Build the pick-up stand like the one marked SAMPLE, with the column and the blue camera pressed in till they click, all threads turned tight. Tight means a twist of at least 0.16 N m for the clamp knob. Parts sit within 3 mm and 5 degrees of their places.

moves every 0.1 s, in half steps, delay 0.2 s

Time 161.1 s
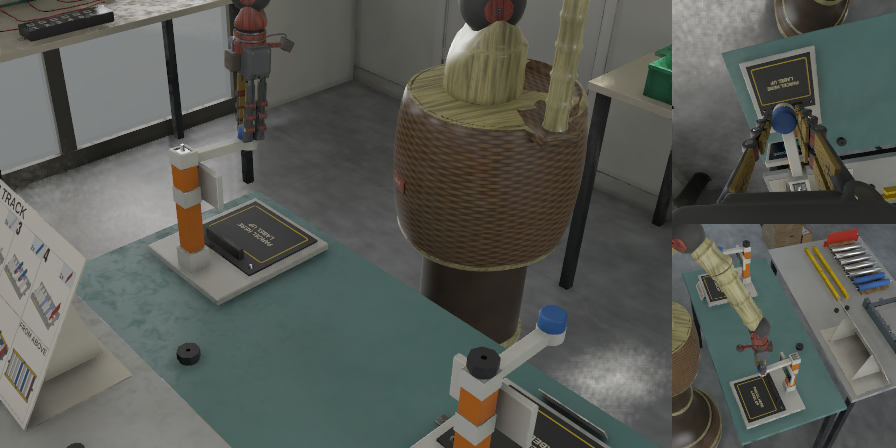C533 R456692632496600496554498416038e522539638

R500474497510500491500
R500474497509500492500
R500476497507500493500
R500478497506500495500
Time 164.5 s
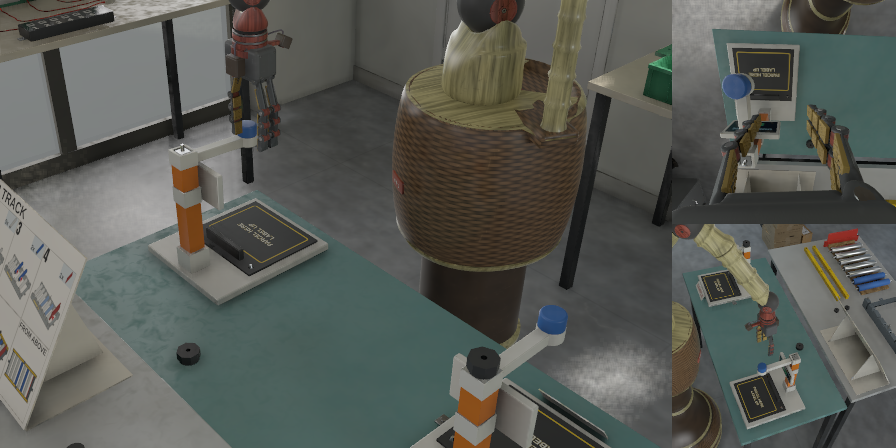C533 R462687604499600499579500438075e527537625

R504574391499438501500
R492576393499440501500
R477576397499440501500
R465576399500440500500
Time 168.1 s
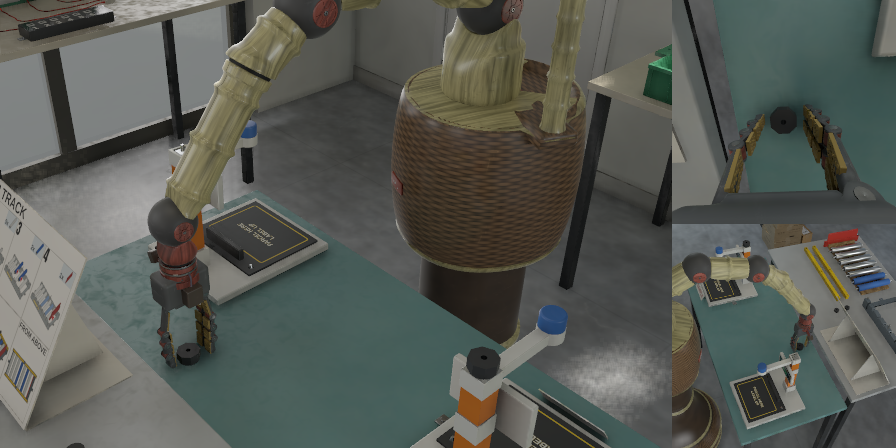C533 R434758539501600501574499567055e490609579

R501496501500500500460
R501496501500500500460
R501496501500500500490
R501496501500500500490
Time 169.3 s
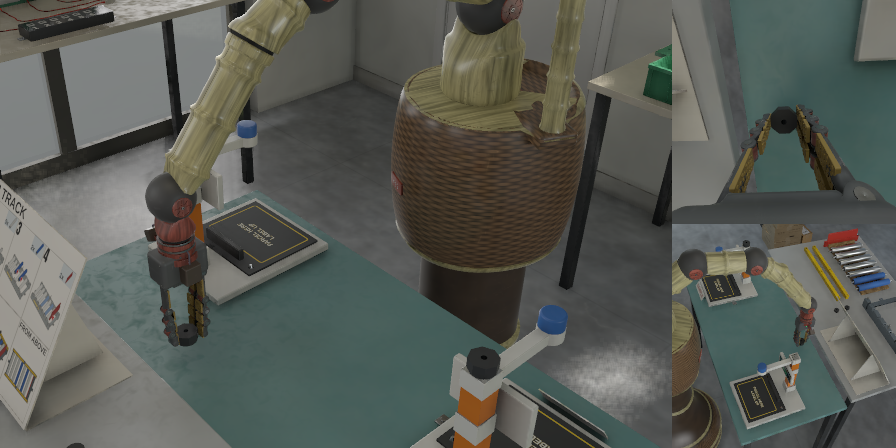C533 R434741539500600501573500569040e493595581

R499384525501478499500
R499390541501478499500
R499394555500478500500
R498402569500478500500
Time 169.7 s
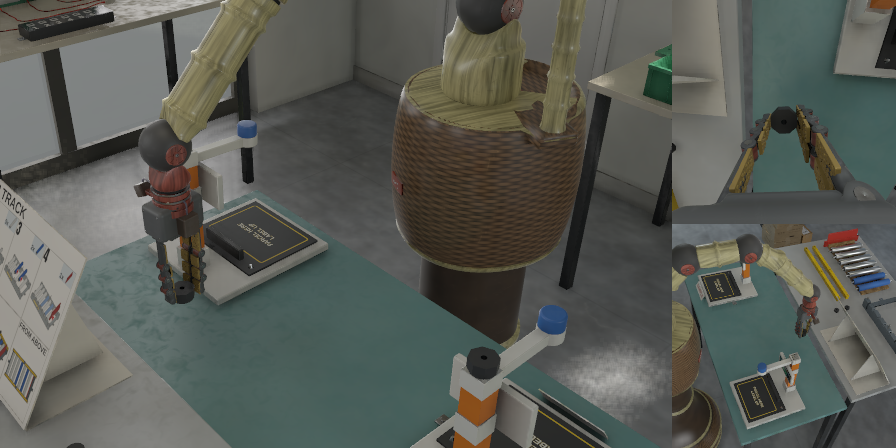C533 R433719543500600501563499578040e498578587

R498408578501476499500
R497418586501476499500
R497426592501478499500
R497432598501478499500
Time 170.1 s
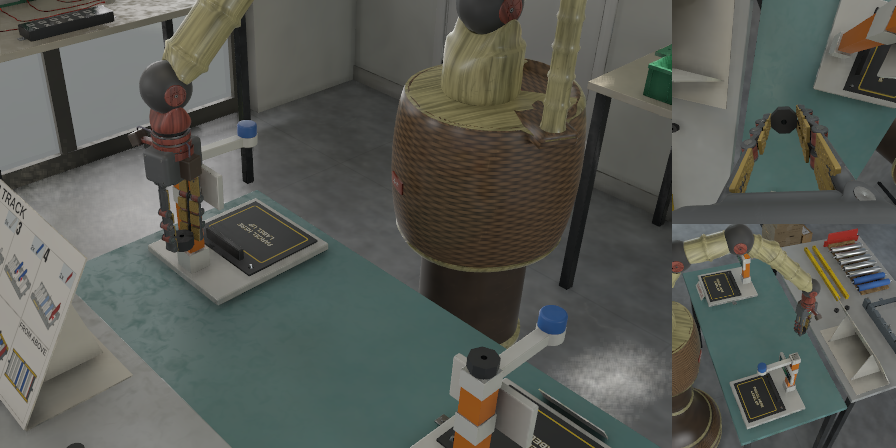C533 R433701558500600500549500587040e502563598

R498434599501478499500
R496434600501478499500
R496434600500478500500
R496436600500476500500
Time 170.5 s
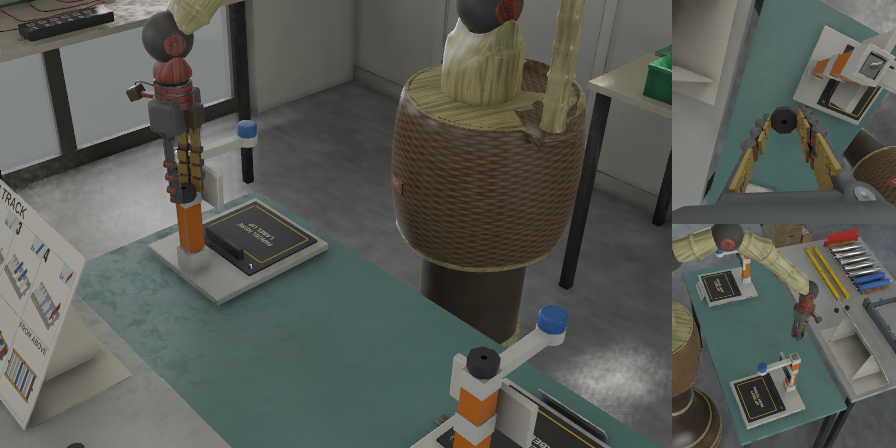C533 R433688577501600500536500593040e507552610

R498442602503478500500
R498452596503482500500
R497466586501486499500
R498490564501490499500
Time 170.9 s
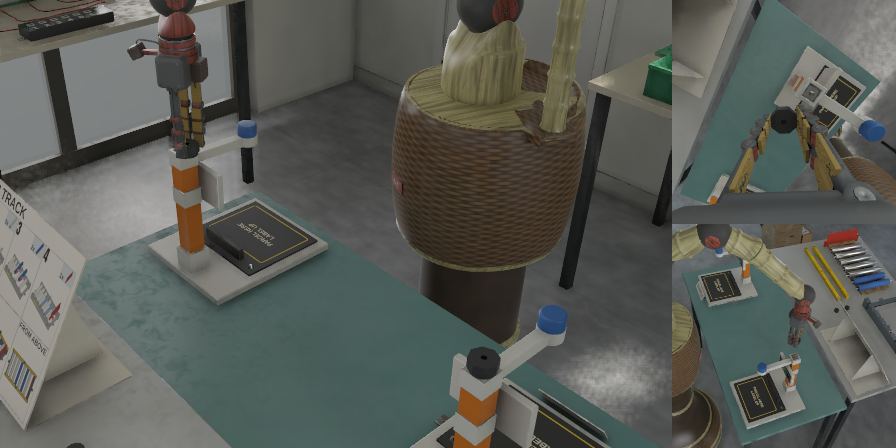C533 R432677596500600500522500598040e513544621

R500510538
R501512516
hold
hold
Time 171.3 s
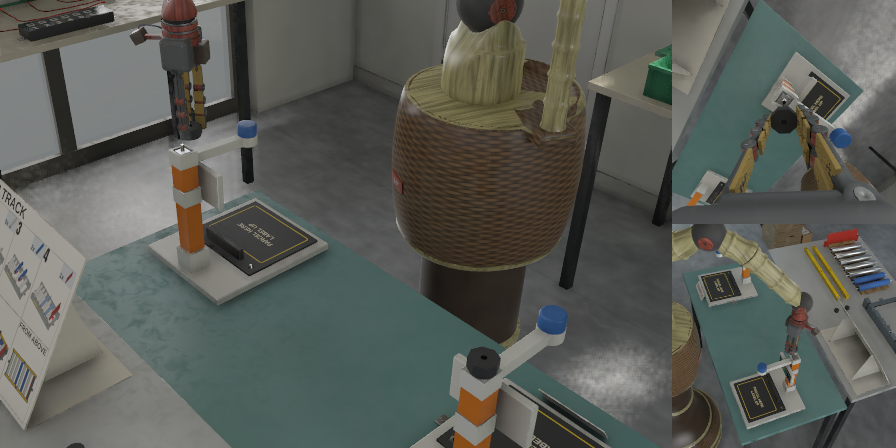C533 R432678605501600501517499598040e512544624

hold
hold
hold
hold
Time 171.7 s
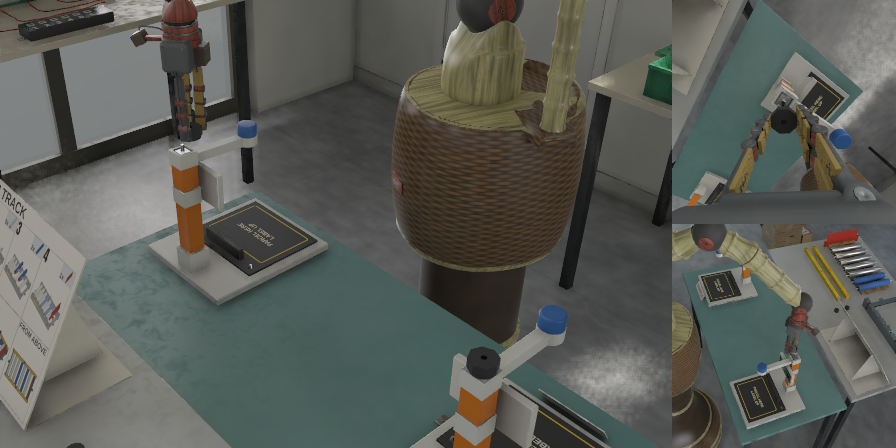C533 R432678605501600501517499598040e513543624

R490498504
R478502506499500501500
R474508507
R480514508
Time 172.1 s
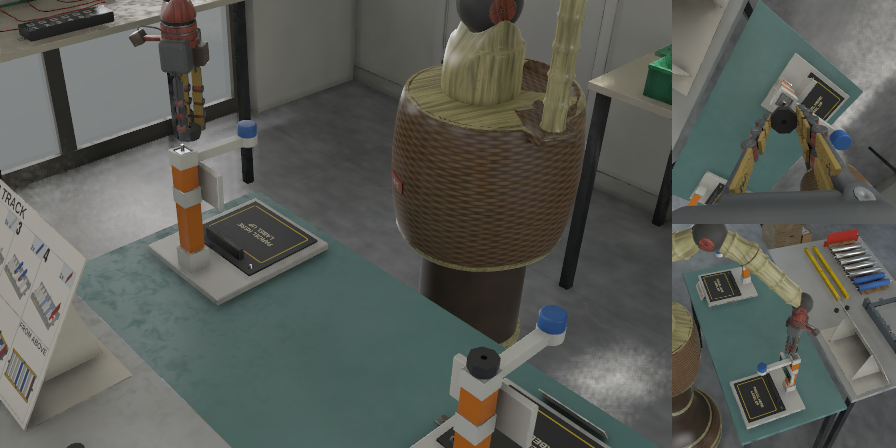C533 R430678605501600501517499598040e511545624

R488512505
R497510503
R503508503
R504506502
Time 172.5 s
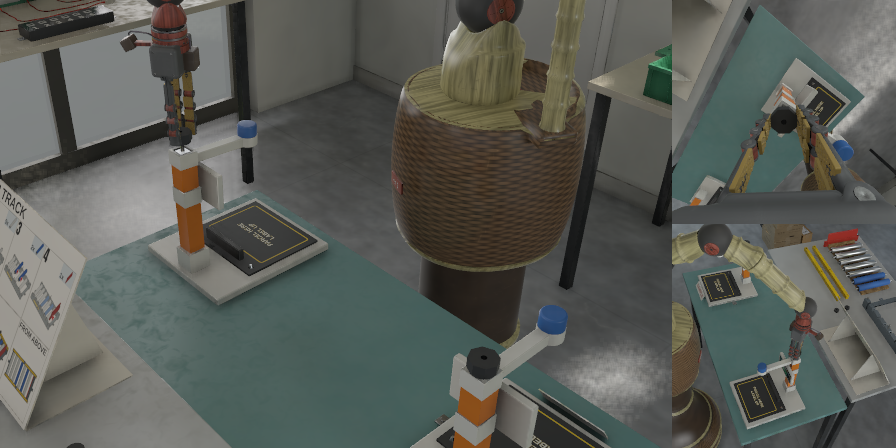C533 R427681606501600500517500598040e508547624

R503506503
R501508501
R501510501
R501510501
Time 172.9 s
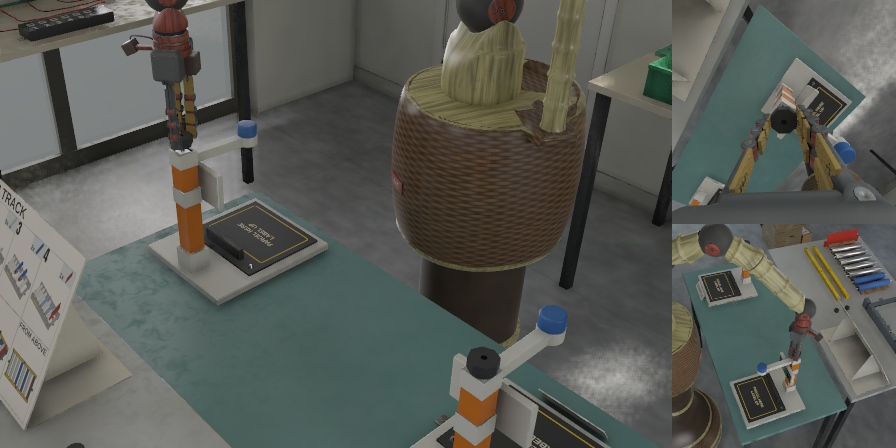C533 R427683606500600500517500598040e507548624

hold
hold
hold
hold
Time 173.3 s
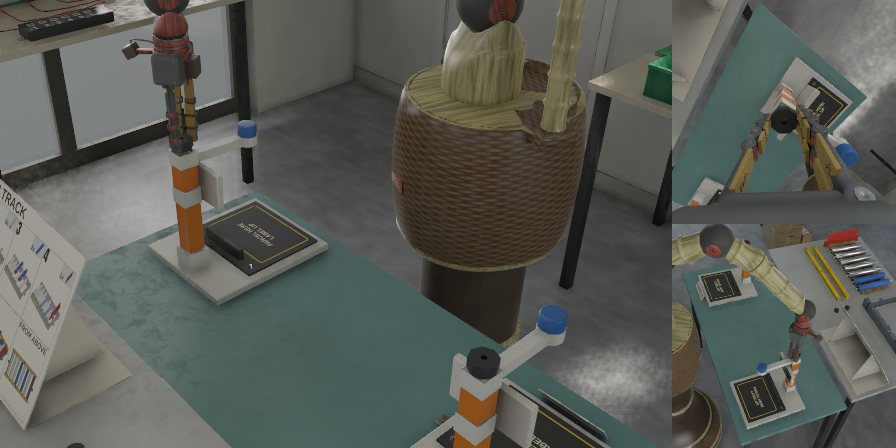C533 R427684606501600500517499598040e507549624

hold
R500502503499530501500
R500502503499564501500
R500502503500596500500
R500502503500612500500
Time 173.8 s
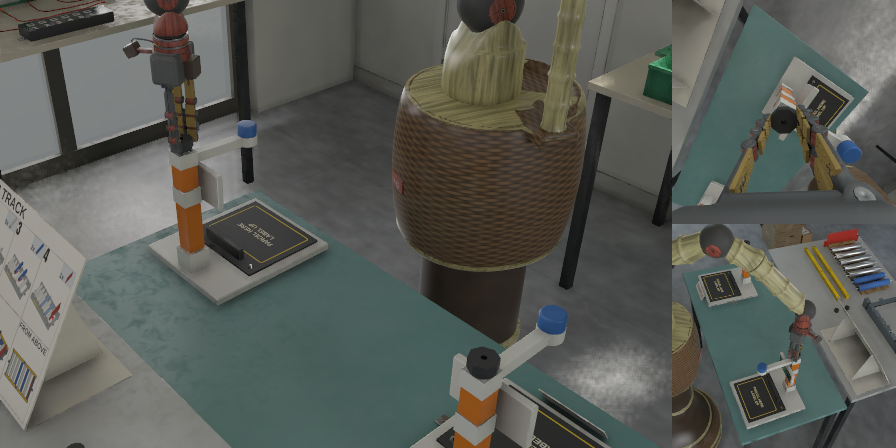C533 R427684606501600500536500593040e506549624

R500502503499622501500
R500502503499624501500
R500502503499626501500
R500502503499624501500
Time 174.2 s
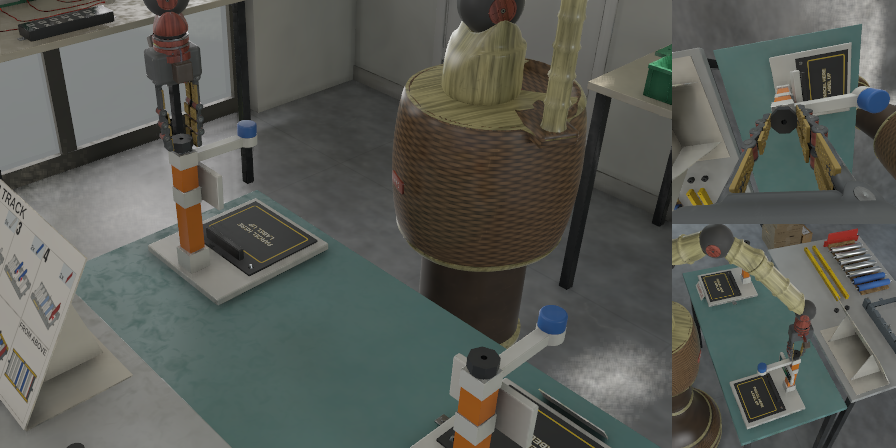C533 R427684606501600500592499539040e506549624

R500502503499624501500
R500502503499624501500
R500502503499626501500
R500502503500624500500
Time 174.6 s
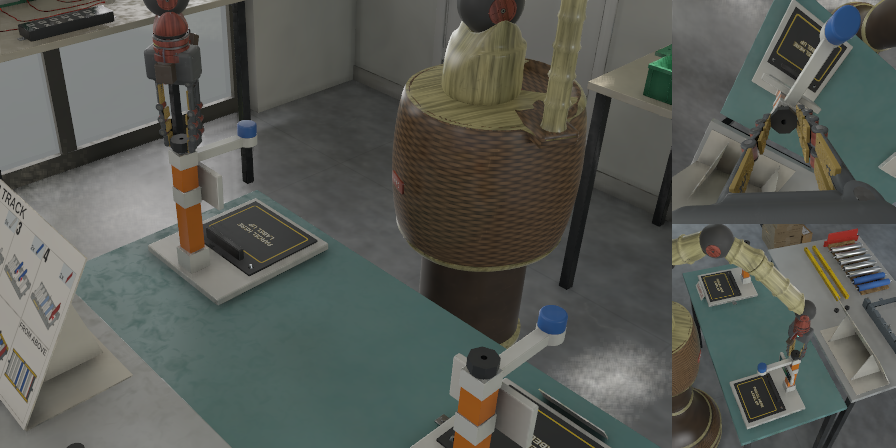C533 R427684606501600500590499457040e506549624

R500502503500624500500
R500502503499624501500
R500502503499626501500
R500502503500624500500
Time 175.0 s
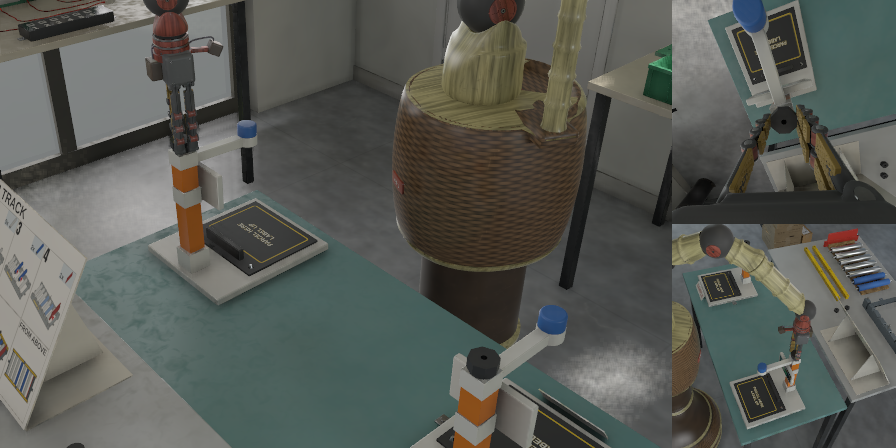C533 R427684606501600500527500404040e506549624

R500502503500624500500
R500502503500624500500
R500502503500624500500
R500502503500624500500
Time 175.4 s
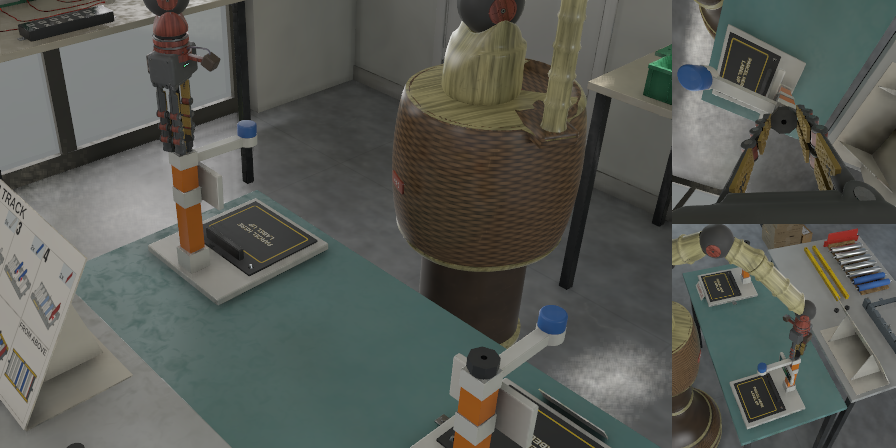C533 R427684606501600500445501416040e506549624

R500502503500626500500
R500500503500626500500
R500500503500624500500
R500500503500624500500
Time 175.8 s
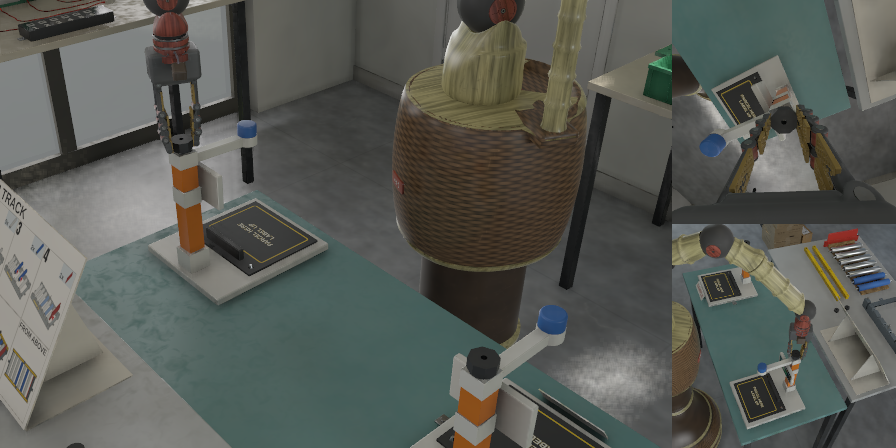C533 R427684606501600500401501486040e506549624

R500500503500624500500
R500500503500622500500
R500500503500608500500
R500500503499588501500
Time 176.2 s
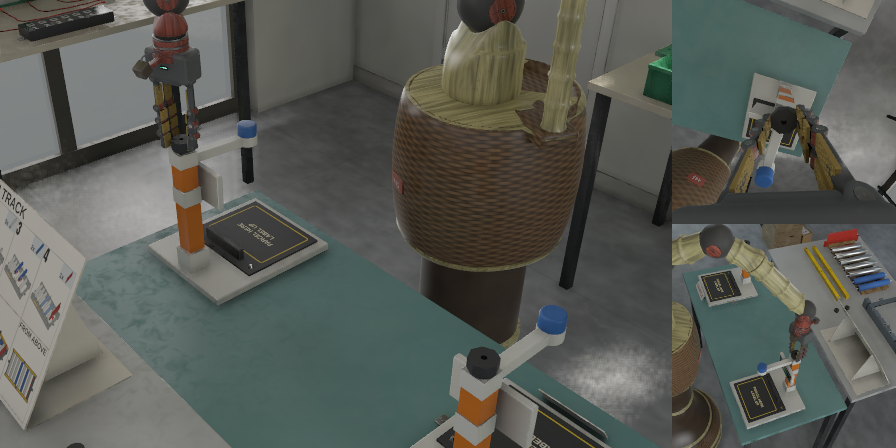C533 R427684606501600500424500565040e506549624

R500500503499552501500
R500500503500522500500
hold
hold
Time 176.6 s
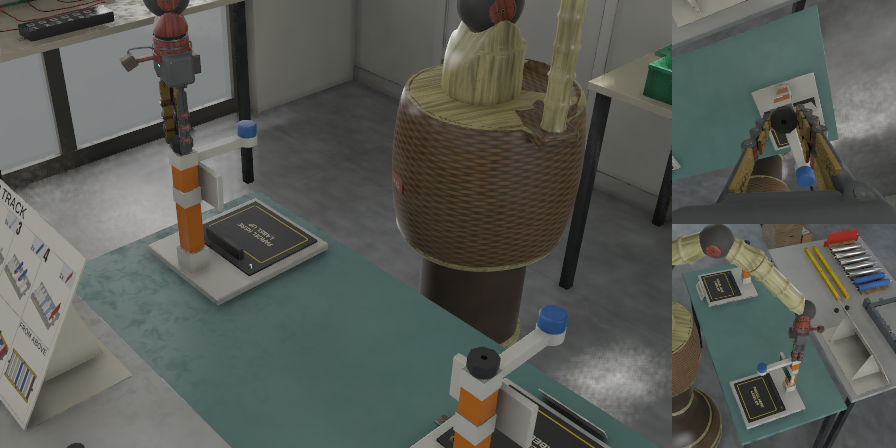C533 R427684606501600500456500590040e506549624

R500500503499500501513
hold
hold
hold
hold
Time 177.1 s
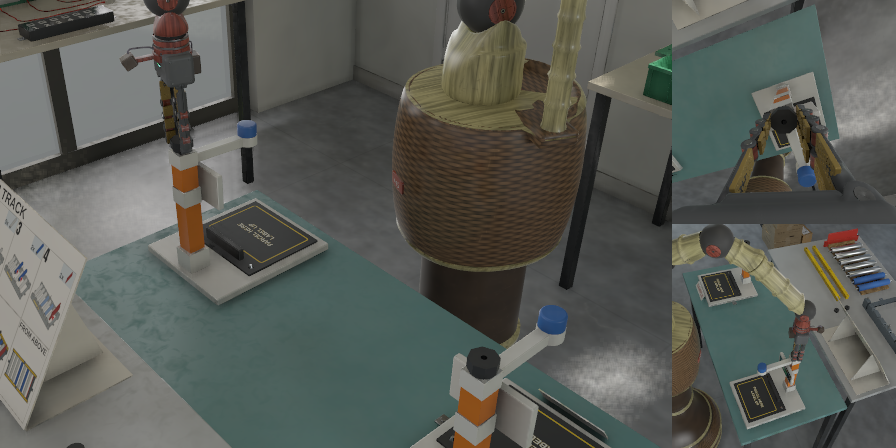C533 R427685606501600500456500590040e506549624

hold
R506494503500496500500
R504496502500470500500
R501496501500440500500
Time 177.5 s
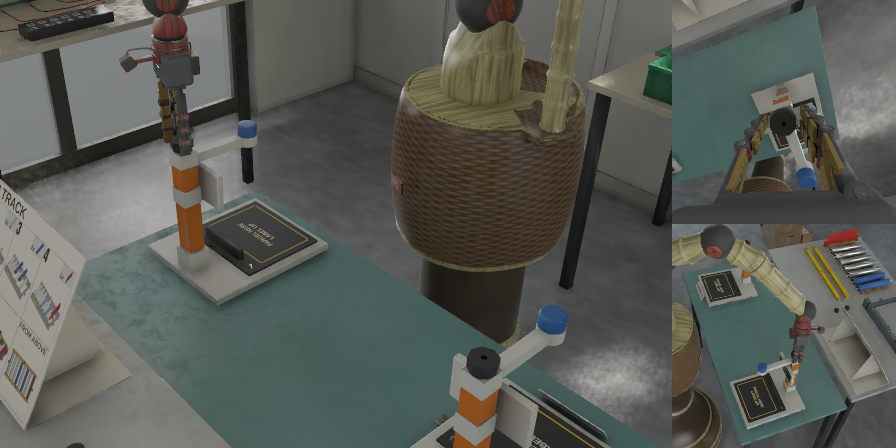C533 R427685606500600500456500590053e507549624

R501498501500410500500
R503498503500392500500
R503498503500382500500
R503496503500380500500
